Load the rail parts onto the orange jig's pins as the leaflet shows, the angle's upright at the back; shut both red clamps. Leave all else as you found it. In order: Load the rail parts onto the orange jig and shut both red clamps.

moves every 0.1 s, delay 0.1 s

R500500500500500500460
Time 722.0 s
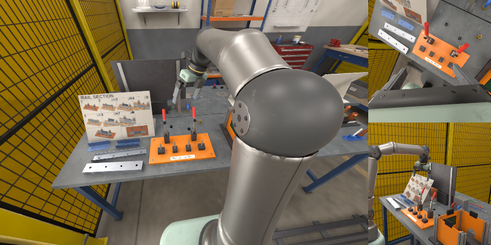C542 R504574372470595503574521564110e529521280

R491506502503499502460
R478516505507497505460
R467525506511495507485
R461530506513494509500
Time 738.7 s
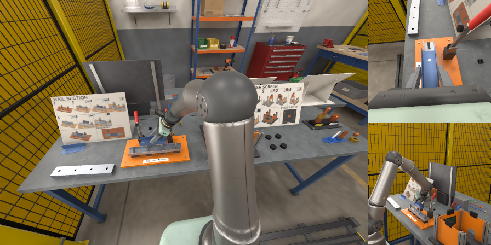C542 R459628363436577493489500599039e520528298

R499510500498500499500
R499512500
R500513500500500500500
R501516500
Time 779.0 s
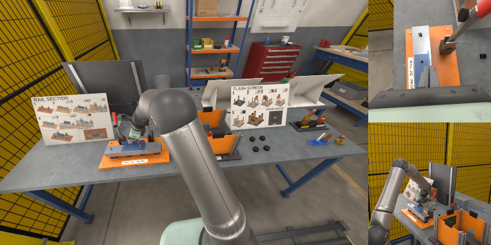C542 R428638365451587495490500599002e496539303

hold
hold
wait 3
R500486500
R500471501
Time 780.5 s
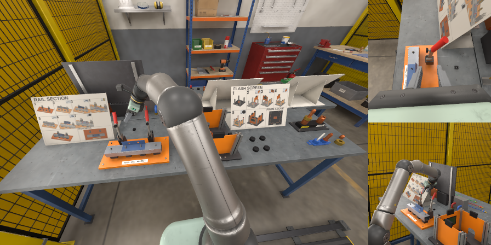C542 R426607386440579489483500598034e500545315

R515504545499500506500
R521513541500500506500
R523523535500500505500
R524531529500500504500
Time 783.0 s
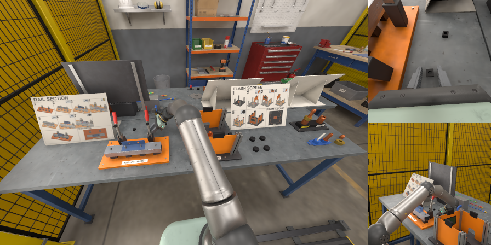C542 R444660408431571483476500597034e506574342

hold
hold
hold
hold
R501487501500504501500
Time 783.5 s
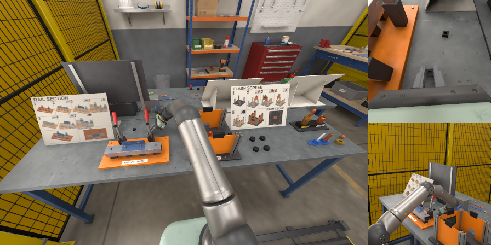C542 R444660408432571483476500597017e505574341

R502474501500508501500
R506467500500512500500
R510468500499516499500
R517470499500518499500e506463475
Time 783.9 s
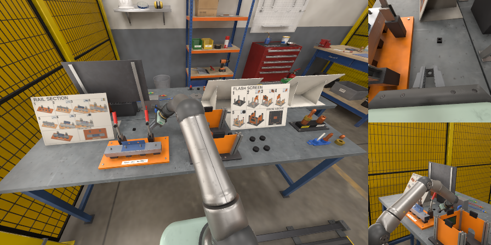C542 R446647408429571496494500600017e508561334

R522474497500518500500e508464473
R525478493500518500500
R527482491500518500500
R527484487500518500500
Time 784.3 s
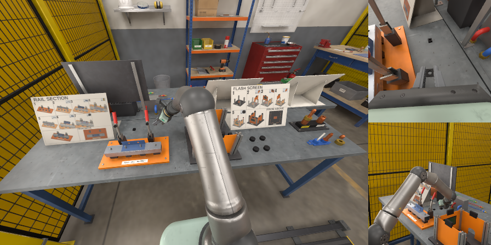C542 R457637405431571516522500597017e512545322

R525485484500517499500
R521485481500517499500
R516485478500518500500
R511485476500518500500
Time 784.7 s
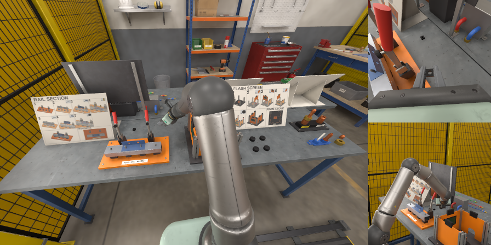C542 R467630397438571535548500588017e517533306

R506485474500518499500
R499487472500518499500
R494488472500518500500
R488490472500518500500
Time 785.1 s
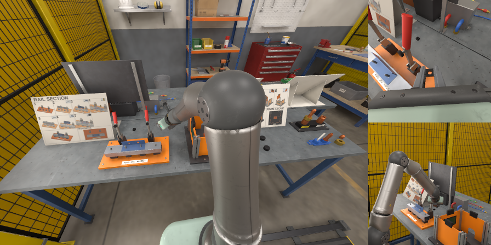C542 R467625386449571549568499573017e520526293

R482492472499518500500
R475495472499518500500
R470499473500518500500
R468503476500518499500
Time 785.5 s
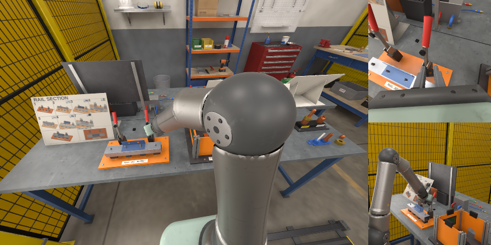C542 R458621374464571561586500551017e520523281

R468507479500518499500
R472513483500518500500
R477517487501517500500
R486519492501515500500
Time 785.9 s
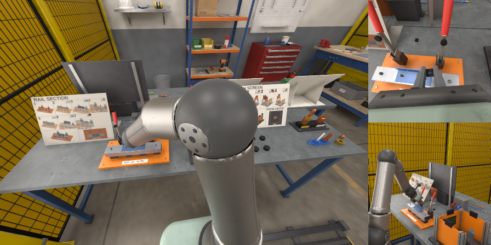C542 R444627364485571569597500522017e508526283

R493518496500512500500
R498511499500507500500
hold
hold
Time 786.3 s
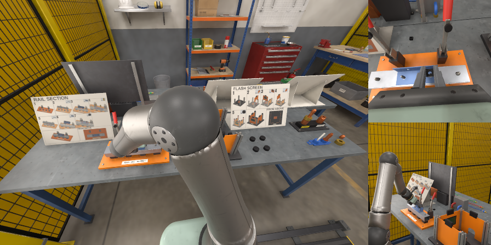C542 R442632363493571571599499510017e502529285

R500506500
R500512500
R500514500
R500514500
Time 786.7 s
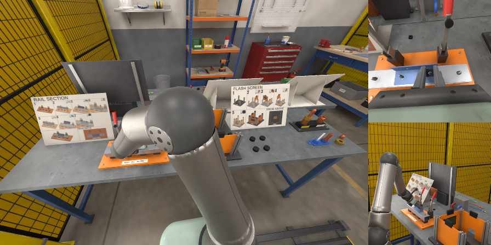C542 R442636363493571570599500511017e500530287

R500512500
R500510500
R500506500
hold
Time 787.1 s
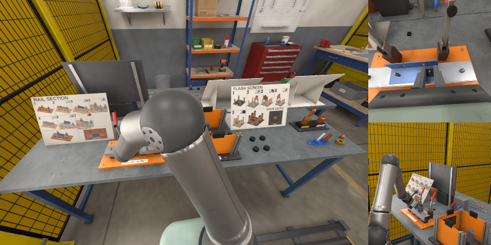C542 R442640363493571571599499511017e497532288

R500500500499500500500
hold
hold
R500500500500500500510
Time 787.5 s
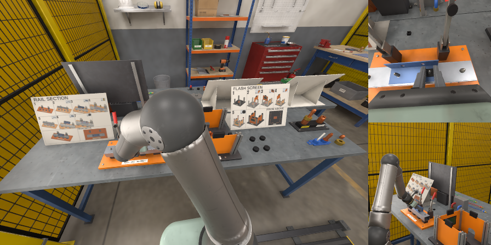C542 R442640363493571570599500511017e497532289

hold
hold
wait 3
R500488500501499500500
R500477501502497501500
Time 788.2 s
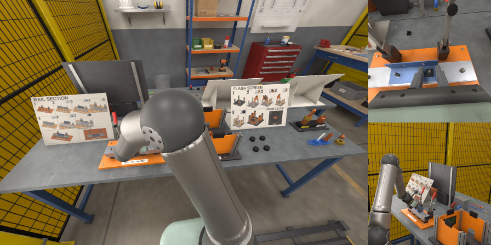C542 R442640363493571570599500511027e497532289

R498473503504492501500
R496475506506487501500
R494472510507485501500
R493468514507485501507
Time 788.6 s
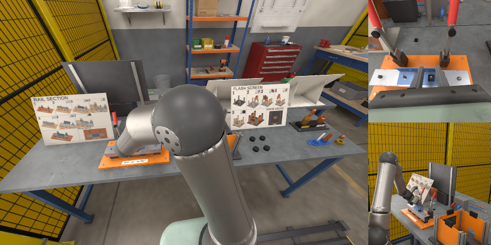C542 R441628365481566573597500525027e506527283

R489466520506484502500
R487465525505483503500
R484467530504483503500
R481468534503483502500
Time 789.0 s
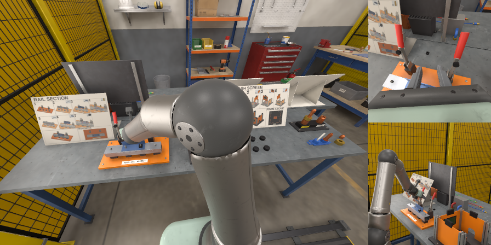C542 R437615373464559572589499546034e511525283

R479473536502483502500
R478477537501483502500
R477481539500483501500
R475485538500482501500
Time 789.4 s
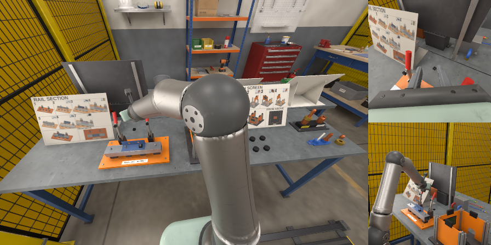C542 R427601391443556560572499569034e513529297

R476490537499482501500
R478495536499483501500
R479500529499485501500
R485503522499488500500
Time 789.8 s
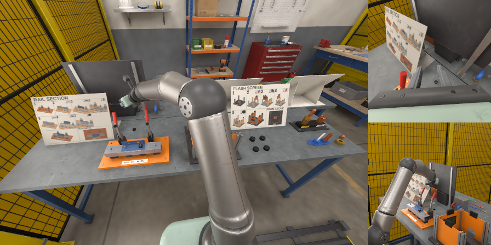C542 R417598407429556542551500586034e510540315

R492502512
R497501503500498501500
hold
hold
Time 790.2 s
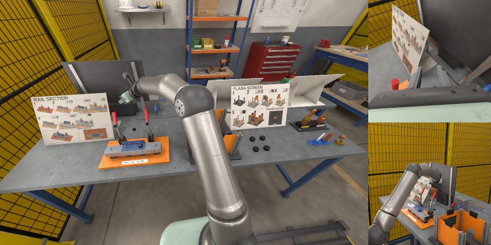C542 R414599412426557535544501590034e509544319

hold
hold
B500496500
B500484500
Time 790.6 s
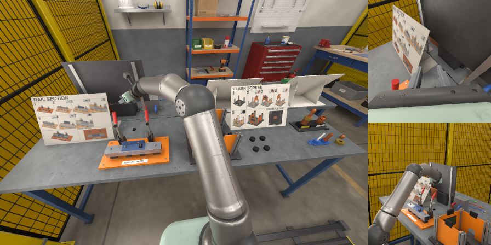C542 R414599412425556536544501590034e510544319

B499470500
B499464501
B500470501
B499485500
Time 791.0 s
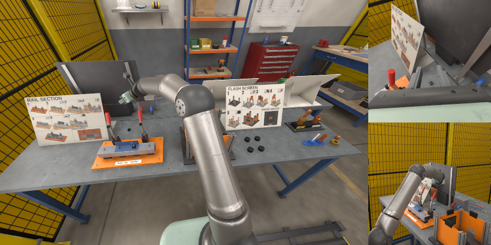C542 R414599412425556536544501590034e510544319

hold
hold
hold
R501500500
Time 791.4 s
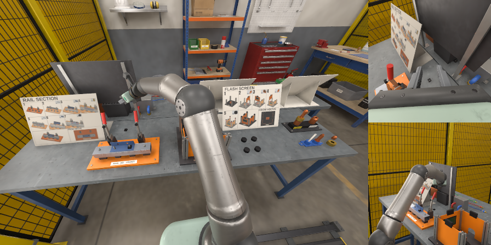C542 R414599411425556535544502590034e509544319

hold
hold
hold
R495507508500494499500
R489515515499488498500
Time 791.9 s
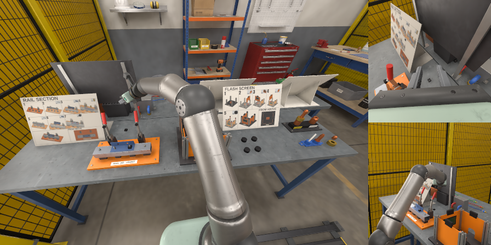C542 R414599412425556535543501590034e508547322

R487528517499485498500
R487536510500483498500
R489545504500484497500
R491552499500486497500
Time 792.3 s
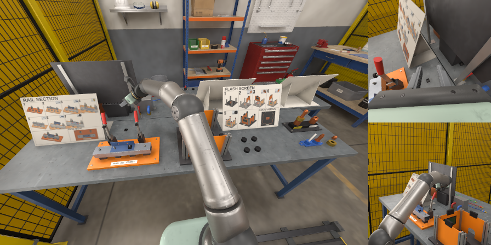C542 R409610417422559518523501597034e504560332

R491552494500489498500
R491553493500491498500
R490552492500493498500
R489551493501495498500
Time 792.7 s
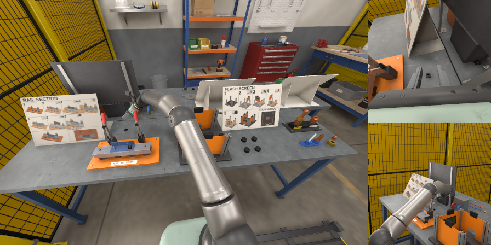C542 R404637415422563502504501600034e499580342

R489543494501497499500
R490534497500498500500
R494519499
R497506499
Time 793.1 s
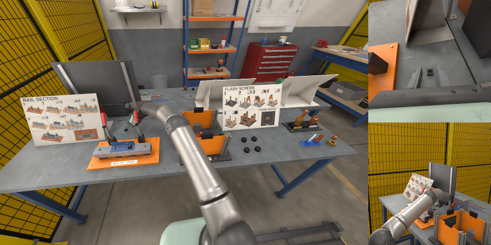C542 R400653413423564499499500600034e496589343

hold
hold
R498505501
R496511501500501500500
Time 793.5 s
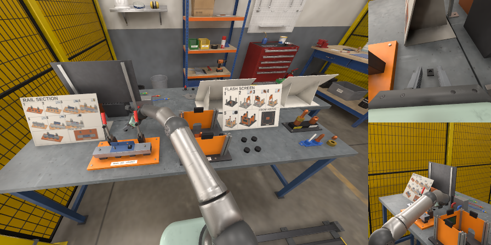C542 R399655413423564499499500600034e495591344

R495513500
R496510500
R497506500
R499502500
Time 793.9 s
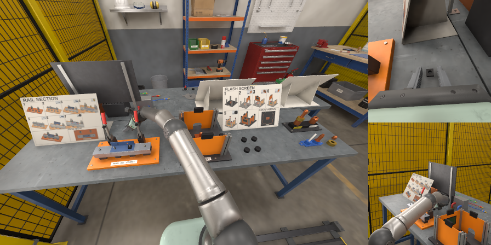C542 R397660413423564500500500600034e493595344

hold
R500500500500500500476
R500500500
hold
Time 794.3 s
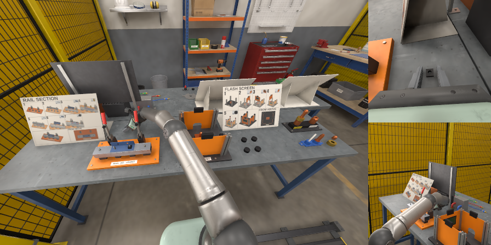C542 R397660413423564500500500600017e493595344

hold
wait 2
R501488502500502501500
R503475505500504503500
R506462510500506505500
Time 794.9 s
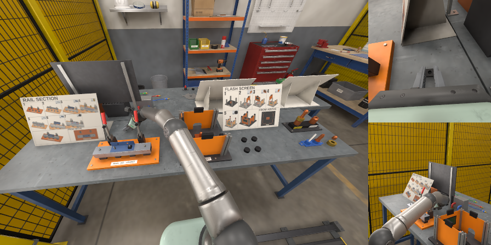C542 R398654414422562502503500600017e495590344

R509455515500507506500
R511451515501508506500
R511451514501508506500
R510450511501508506500
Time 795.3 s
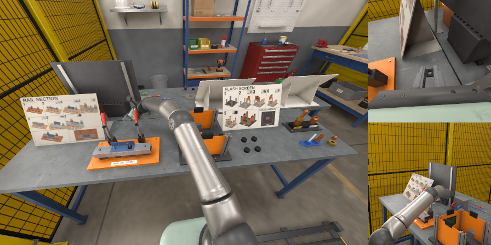C542 R402633421417555512515500599017e501578342

R510449509501509505500
R509449502501511505500
R508451495501512505500
R505456485501513504500
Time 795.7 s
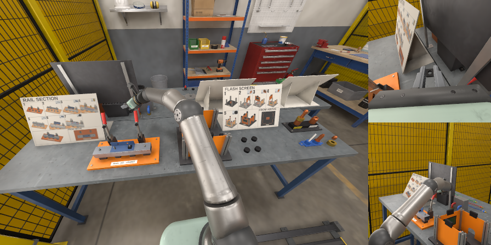C542 R406611421416548527531500595017e508562335

R502464475501515503500
R500476465500516501500
R499487459499517500500
R497498456499517499500
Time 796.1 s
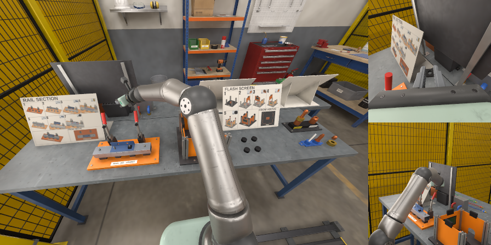C542 R406599407424545547553501585017e512544320

R499506456498517497500
R499511458498518497500
R499514459498518497500e478484460
R501519462497518497500
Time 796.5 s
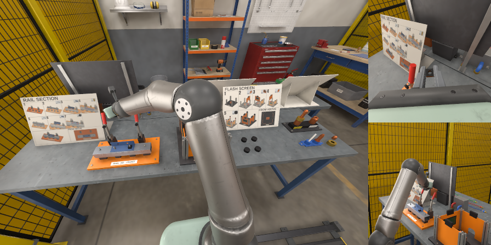C542 R406603388441549564574501568017e506534303

R501520463496517497500
R502523466496517497500
R501525468496517497500
R500526470496517497500
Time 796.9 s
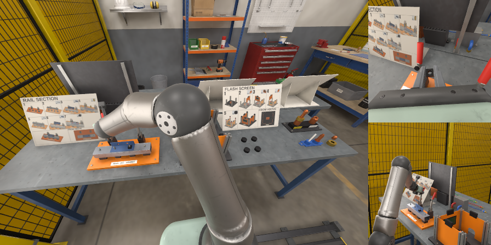C542 R407612374458554573587501549017e501533296

R501527473495517497500
R501529477495517498500
R501530482495517498500
R501527488496515498500
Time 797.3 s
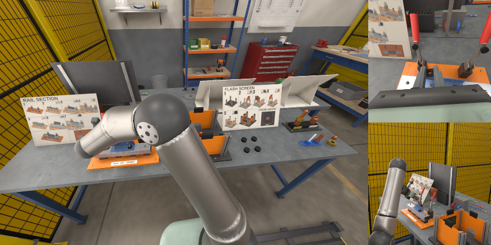C542 R407626362483562577598500521017e489539296

R502522493497512499500
R501512497
R500504499499502500500
R500500500
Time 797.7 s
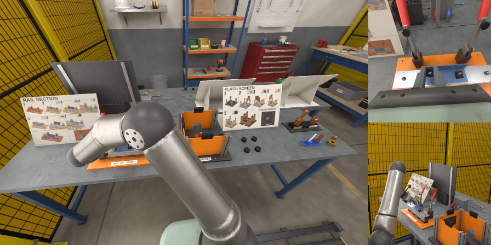C542 R408632360492564576600500510017e484542297

hold
R500501501
R500506501
R501511500
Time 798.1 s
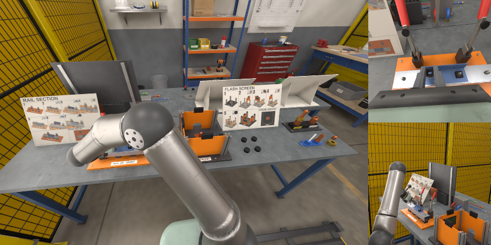C542 R408632360493564576600500510017e484543297

R501514499
R500514500
R500512501
R500510500
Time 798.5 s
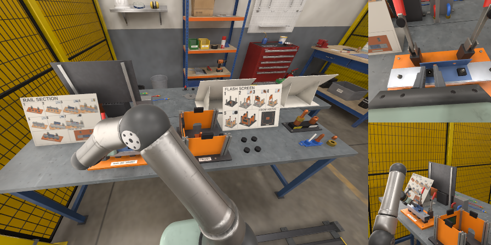C542 R408639360492564576600500510017e482545298

R500505500
hold
hold
R500501500
R500501500500500500510
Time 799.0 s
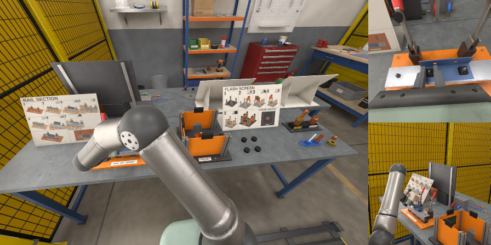C542 R408640360492564576600500510017e481546299

hold
hold
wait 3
R500484500
R499467502
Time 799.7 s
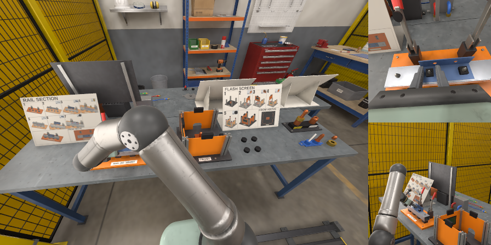C542 R408640360493564576600500510027e482545298

R494457508
R487455516
R480457523
R477461528500500500515
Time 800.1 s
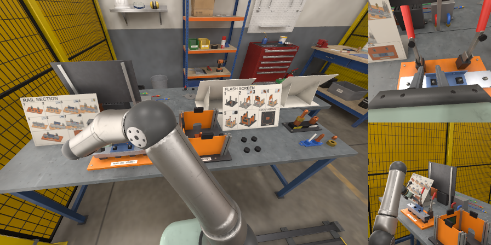C542 R404620365492564576600500510027e486542298

R478469530
R482476527
R488490525
R494503524
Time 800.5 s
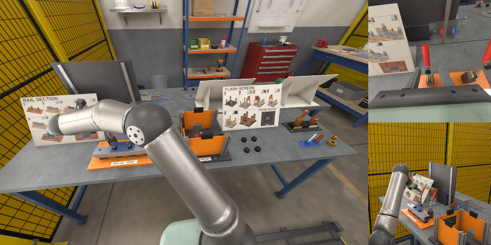C542 R395608378493565576600500510042e482549304

R496509523
R497509521
R498506512
R500502504
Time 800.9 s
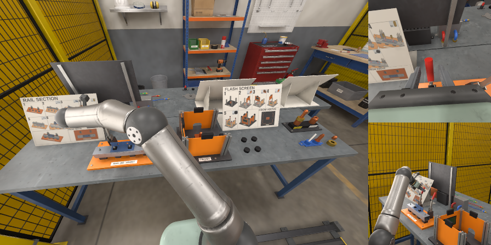C542 R394611387493565576600500510042e479554308

R500499500
R500500500500499500473
hold
hold
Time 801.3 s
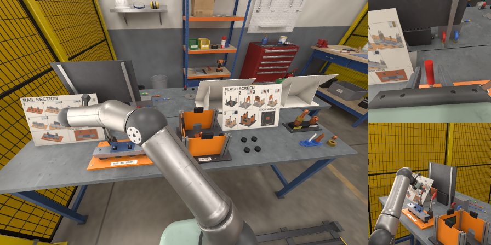C542 R394612388492565576599500511018e480553308

hold
hold
R500499500500500500497
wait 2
R501497486
R503495471
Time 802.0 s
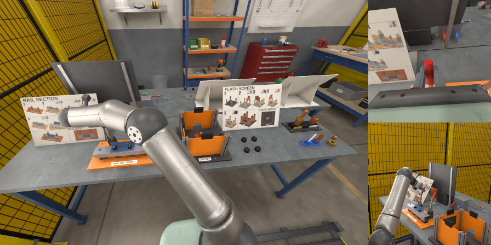C542 R394611385492564576599500510018e480552307

R504498461
R504504460
R504510461
R504516462
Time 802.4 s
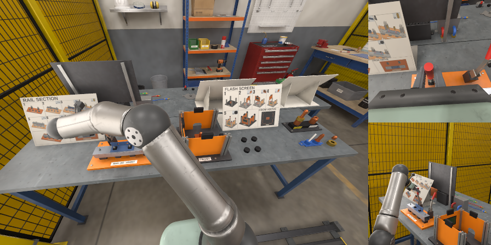C542 R395612371492564577599500511018e482547301

R504521465499500500500
R503526469
R503530474
R502532479499500500507
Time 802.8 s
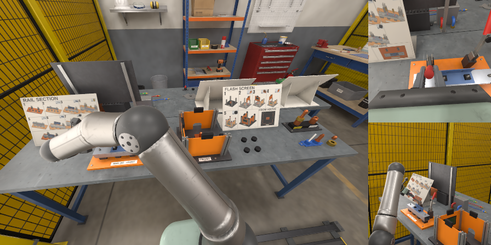C542 R397623355492564577599500510018e481544295

R502529486
R501524492
R500519496
R500519497
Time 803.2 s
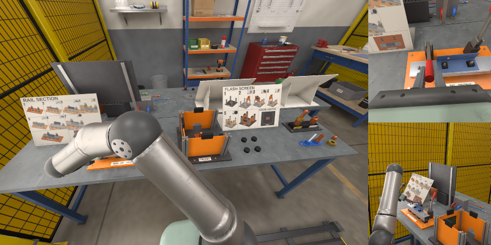C542 R397633350492564577599500510018e477547295

R500518499499500500506
R500516500
R500509502
R500503502
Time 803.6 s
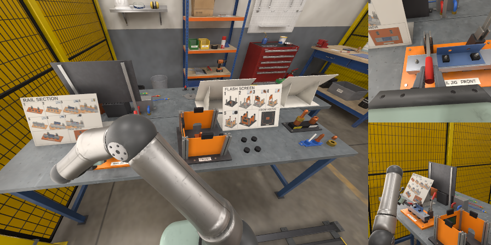C542 R397639350492564576599500510018e475549295

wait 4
R500503502500500500522
hold
hold
hold
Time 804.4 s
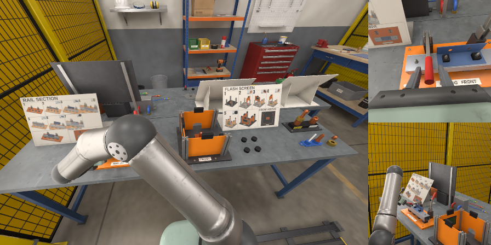C542 R398640350492564577599500510040e475549295

hold
hold
R500486500
R500471501
R504461506
